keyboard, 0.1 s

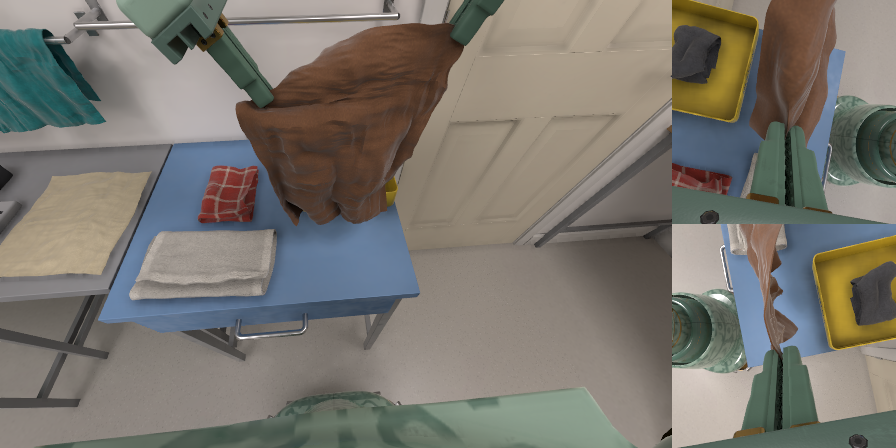R 127 96 308, -41 91 -4, -9 0 100, 2. L -86 154 293, 48 88 5, 10 0 -100, 2. Base. Head -5 55. Camera 1282, 0 82 57, 100 0 0

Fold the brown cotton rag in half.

R> a1 f2 w9 x1 L> a1 w9 x2
